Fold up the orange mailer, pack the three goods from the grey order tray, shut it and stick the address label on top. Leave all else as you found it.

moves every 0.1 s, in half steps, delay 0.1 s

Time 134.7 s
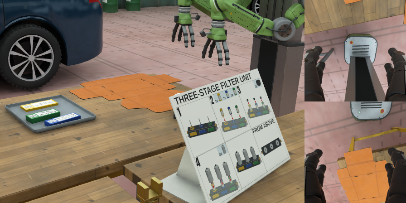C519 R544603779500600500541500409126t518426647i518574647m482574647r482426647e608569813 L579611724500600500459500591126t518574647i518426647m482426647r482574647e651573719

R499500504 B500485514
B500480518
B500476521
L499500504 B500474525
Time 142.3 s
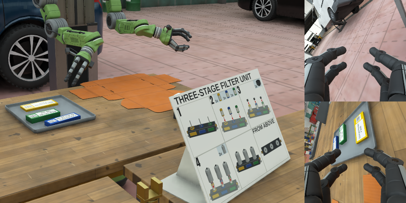C519 R420628682474548416455571555044t518466647i518526647m482526647r482474647e381592788 L552605792597525500481573434043t518533647i518474647m482474647r482526647e452591859

R556498462482458524500t500504499i500491498m500491498r500509498 L531472473505520470500t500492498i500515496m500515496r500485496
R563494468482458524500t500514496i500478492m500478492r500522492 L524476467507522473500t500498500i500501500m500501500r500499500
R568494473482456524500t500504499i500496499m500496499r500504499 L518478461508524475500t500498500
R572494476481456526500t500501501i500506502m500506502r500494502 L515478456508526477500
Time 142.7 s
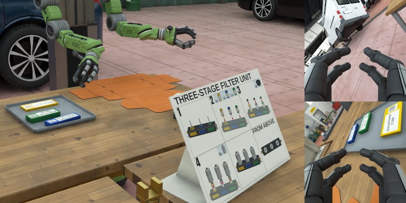C519 R434627674493534406430565529017t518479645i518512643m482512643r482488643e383594786 L559599785599506486487579440026t518524646i518482646m482482646r482518646e453593857

R571492478481456526500t500496502i500513504m500513504r500487504 L513480456510526478500
R574490485481456526500 L507486452511528480500
R574492491481456526500 L502492449511528482500
R576488494479456526500 L499494446512530484500
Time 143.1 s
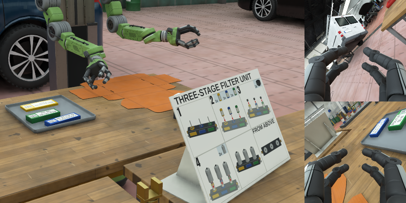C519 R450626670518522404414551496029t518477647i518522647m482522647r482478647e386595783 L561596774594493468489585449029t518523647i518477647m482477647r482523647e454595855

R573490495479456526500 L499494444512530484500
R570488500477456525500 L495500443513532487500
R568490508477456527500 L489506444515532489500
R565488512477458527500 L487508443514532491500
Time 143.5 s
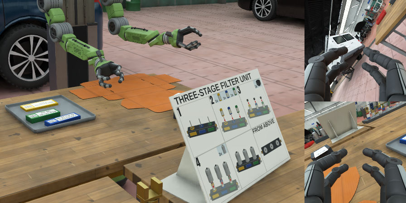C519 R467623669543513411413531462030t518477647i518523647m482523647r482477647e388596780 L561595761584488447488591460030t518523647i518477647m482477647r482523647e456597851

R561488511477460525500 L487508445514532491500
R547492509481466520500 L488508458514526493500
R531494509484474515500 L491512471511520497500
R520494509487480513500 L489510477509516498500
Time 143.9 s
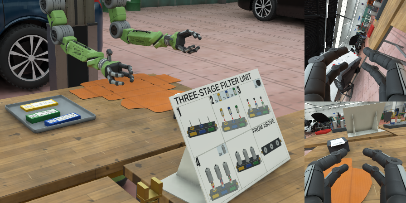C519 R479622672563510423422509438030t518477647i518523647m482523647r482477647e390598777 L558598750571490431486595472030t518523647i518477647m482477647r482523647e459602849

R520492509487480513500 L487506476509518496500
R530490513481474518500 L485510470512522495500
R537488515476468523500 L481514458515528496500
R533490516472464524500 L477520457517530496500
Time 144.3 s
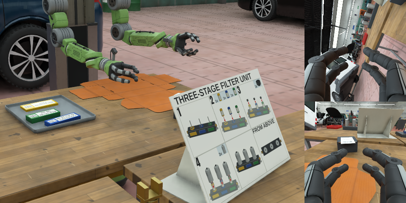C519 R485621674574509433434491425030t518477647i518523647m482523647r482477647e391601776 L555601743560494420485597482030t518523647i518477647m482477647r482523647e461604847

R524494518472464524500 L476524461519530496500
R519494517472466524500 L477524466519530496500
R519494517472466524500 L477522468519530496500
R510496517472468522500 L476524473519528498500
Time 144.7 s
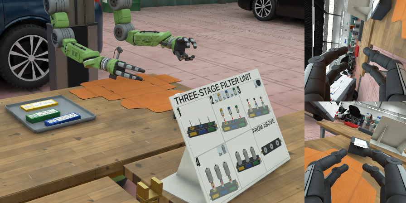C519 R491620678587511452458465416030t518477647i518523647m482523647r482477647e392601772 L550606734541505409486599499030t518523647i518477647m482477647r482523647e465604843

R503496515472468522500 L476524480519526498500
R497498512472470522500 L478524482519526496500
R497498512470470522500 L478522482519528496500
R491502510471472520500 L478522489519526498500
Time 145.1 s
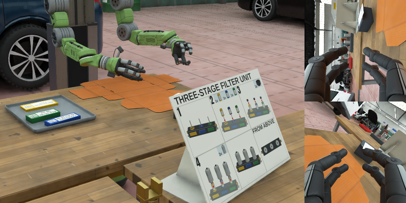C519 R492619682594517469485442420030t518477647i518523647m482523647r482477647e393599767 L545612729523517404490598515030t518523647i518477647m482477647r482523647e470603839

R484504508472472520500 L481520493519524498500
R480502505474474521500 L481520495519522496500
R478504505474474521500 L480518497519524496500
R464508504467466527500 L477524501524530495500
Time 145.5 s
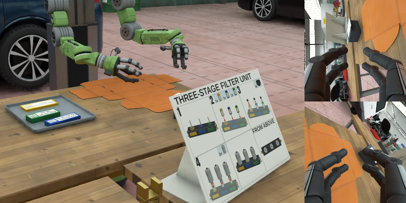C519 R489621684595527484509426433030t518477647i518523647m482523647r482477647e394598763 L540617727507530405495595530030t518523647i518477647m482477647r482523647e475601836

R447512499457460533500 L478528507530536495500
R434514494457458535500 L482530516532536493500
R426516492459458535500 L486526523532534493500
R418516488463460534500 L489520528531532493500
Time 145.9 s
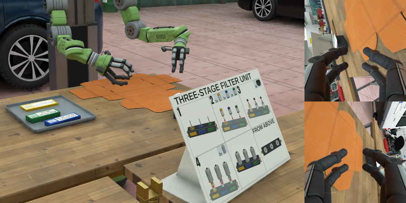C519 R477624683589545499542416465030t518477647i518523647m482523647r482477647e393596757 L535624729486549414509587548030t518523647i518477647m482477647r482523647e482598831

R415514486465462533500 L494516532529530491500
R412512483469462534500 L500514535529530491500
R409512484472466532500 L503512538529526493500
R439506489483478520500 L504506526517516496500
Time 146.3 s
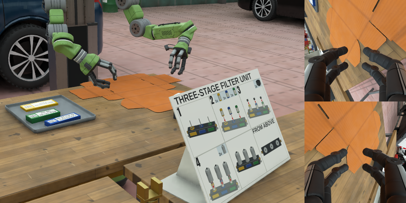C519 R459628680575566508566425501030t518477647i518523647m482523647r482477647e391592750 L534628737473567431526574562030t518523647i518477647m482477647r482523647e489594826

R476500496494490509500 L502500511507508498500
hold
hold
hold
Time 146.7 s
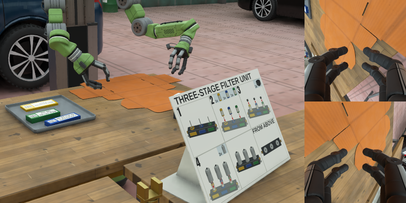C519 R453629679570571510570430510030t518477647i518523647m482523647r482477647e390591748 L534629739470571437531570564030t518523647i518477647m482477647r482523647e491593825

hold
R499498504
L498498501
hold
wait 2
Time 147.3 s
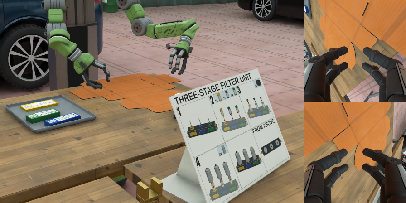C519 R453629679570571510570430510030t518477647i518523647m482523647r482477647e390591748 L534629739470571437531570564030t518523647i518477647m482477647r482523647e491593825

R500506502e500506498 L500506502e502506499
R500518502e500518498 L500518502e502518499
R500524502e500526498 L500524502e502526499
R500518502e500520498 L500518502e502520499
hold
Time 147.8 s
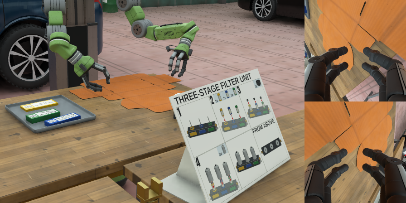C519 R453633679570571510570430510030t518477647i518523647m482523647r482477647e390595748 L534633739470571437531570564030t518523647i518477647m482477647r482523647e491596825

L498498501
hold
hold
hold
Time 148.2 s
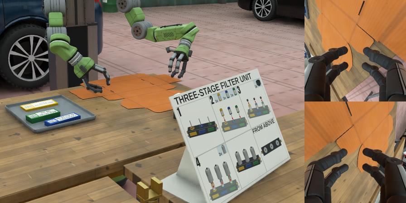C519 R453633679570571510570430510030t518477647i518523647m482523647r482477647e390596748 L534633739470571436531570564030t518523647i518477647m482477647r482523647e491597825

R504498501 L504500501 B499500499
R513498497 L510498500500498500500 B496500497
R522498495500498500500 L516498502500496500500 B493500494
R524498494500496500500 L517496504 B491500492
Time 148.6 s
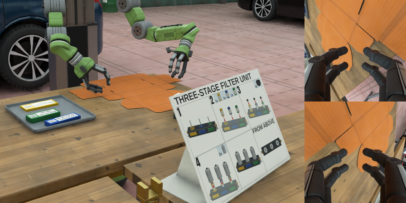C519 R454634679570571509571430509030t518477647i518523647m482523647r482477647e390595748 L535634739470571437530570564030t518523647i518477647m482477647r482523647e491597825

R522496493 L517496504500498500500 B491500492
R515496496 L512498503500498500500 B493500494
R509498498 L506500499
R504500499
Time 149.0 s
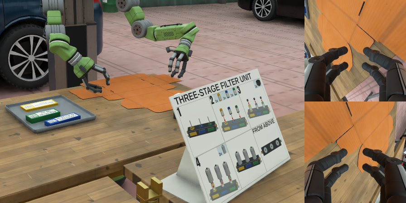C519 R453633680570571509571430509030t518477647i518523647m482523647r482477647e388593748 L534633739470571437531570564030t518523647i518477647m482477647r482523647e491595825

hold
hold
hold
hold
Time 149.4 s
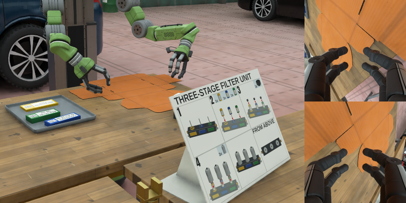C519 R453634679570571509571430509030t518477647i518523647m482523647r482477647e388593748 L535634738470571437530570565030t518523647i518477647m482477647r482523647e491595825

R495522503499512498500 L501522504498488500500
R494544501499520498500 L503546505496478501500
R495544503500516498500 L501544504498484501500
R499524504 L497526503
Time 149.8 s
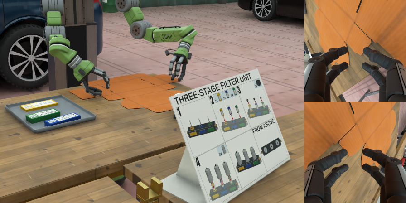C519 R453639679571571504571429504030t518477647i518523647m482523647r482477647e387595751 L535638739474570434525571566030t518523647i518477647m482477647r482523647e489597827

R501514513 L491512502
R502504519 L482506506
R499500522500496500500 L483500512500504498500
R496498526500490502500 L485498519500510498500
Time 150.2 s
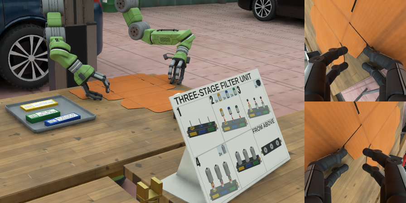C519 R453642681571570502570429502030t518477647i518523647m482523647r482477647e387597754 L533642739476570433523571566030t518523647i518477647m482477647r482523647e486599828

R494498532500484502500 L488498526502516499500r500501500
R495498536500478502500 L489500530502520499500
R493498537499478504500 L488498532502522500500
R493500535499480504500 L487498530502522500500
